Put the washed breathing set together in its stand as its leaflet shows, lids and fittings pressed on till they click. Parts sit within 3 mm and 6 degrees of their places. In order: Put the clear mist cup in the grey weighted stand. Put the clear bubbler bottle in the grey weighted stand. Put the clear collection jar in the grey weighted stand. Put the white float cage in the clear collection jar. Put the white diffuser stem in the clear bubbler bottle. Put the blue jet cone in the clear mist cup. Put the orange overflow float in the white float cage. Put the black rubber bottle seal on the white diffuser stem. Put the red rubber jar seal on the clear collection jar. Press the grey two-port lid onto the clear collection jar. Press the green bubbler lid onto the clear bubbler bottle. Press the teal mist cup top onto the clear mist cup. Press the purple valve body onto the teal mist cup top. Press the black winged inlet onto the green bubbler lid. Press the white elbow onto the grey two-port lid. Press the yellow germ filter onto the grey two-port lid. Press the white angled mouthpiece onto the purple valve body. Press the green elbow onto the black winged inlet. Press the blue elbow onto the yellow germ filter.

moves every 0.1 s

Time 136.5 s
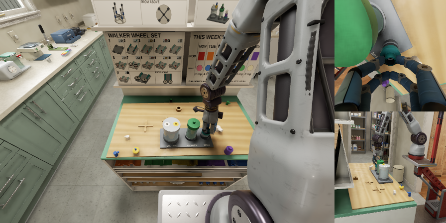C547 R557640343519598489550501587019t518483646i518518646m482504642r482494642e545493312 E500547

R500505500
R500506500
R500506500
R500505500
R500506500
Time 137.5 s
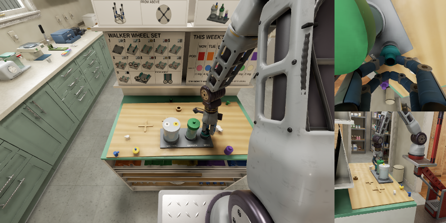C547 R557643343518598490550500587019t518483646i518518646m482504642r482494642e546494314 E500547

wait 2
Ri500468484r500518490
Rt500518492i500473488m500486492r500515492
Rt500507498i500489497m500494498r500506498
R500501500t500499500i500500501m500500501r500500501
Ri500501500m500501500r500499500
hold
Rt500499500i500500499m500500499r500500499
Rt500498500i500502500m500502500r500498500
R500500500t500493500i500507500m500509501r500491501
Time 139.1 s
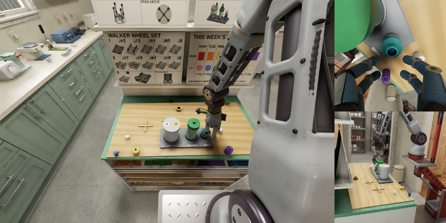C547 R561640339521597487552500585052t518467646i518534646m482531646r482469646e547492311 E500547

R530494474495511492500
R534498470493513491500
R533503471493512491500
R528506475494510492500
R520507482496507495500
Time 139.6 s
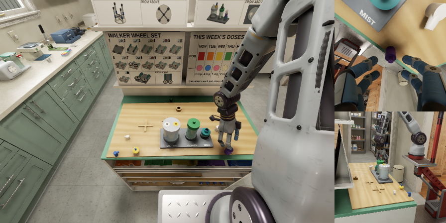C547 R578640324530591472569500573051t518467646i518534646m482532646r482467647e555493312 E500547

R513507488
R506505495499501499500
hold
hold
hold
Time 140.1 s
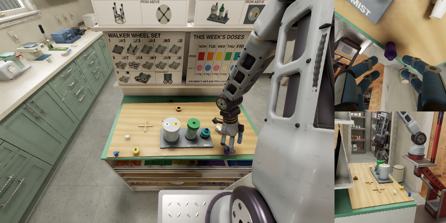C547 R581642322531590470570500571051t518467646i518534646m482532646r482467647e557495314 E500547

R501505499
R502510497
R504515496
R504518496
R504517496
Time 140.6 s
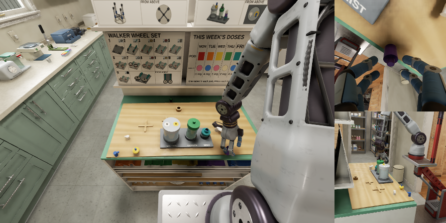C547 R582648321531590470570500571051t518467646i518534646m482532646r482467647e559500318 E500547

R504513496
R503509496
R502506498
R501503499
hold
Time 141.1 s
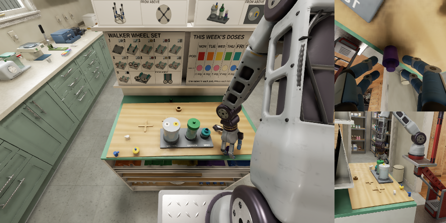C547 R583653319531590470570500571051t518467646i518534646m482532646r482467647e561503321 E500547

hold
Rt500501500i500499500m500498500r500502500
R501500501t500505500i500495500m500495500r500505500
Rt500508500i500492500m500492500r500509500
Rt500510500i500489500m500490500r500511500
Rt500511500i500489500m500489500r500512500
Rt500511500i500489500m500488500r500512500
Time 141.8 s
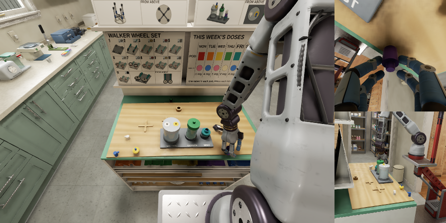C547 R584653320531590470570500571031t518477647i518524646m482522647r482479647e561503321 E500547

Rt500501500i500499500m500497500r500502500
Rt500508496i500487495m500491496r500510495
R500499500t500516492i500474489m500481490r500520489
R499493501t500523490i500467485m500474486r500526486
R497485503500499500500m500482490r500518490
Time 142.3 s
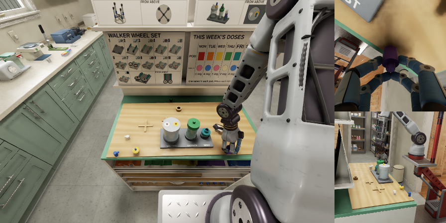C547 R584651320531590470570500571028t518479646i518523646m482506641r482495640e561502320 E500547

R490475509500493500500t500523491i500466485m500484492r500516492
R483469516500485500500
R476467522499477500500
R473470525499473500500
R470473528500471500500
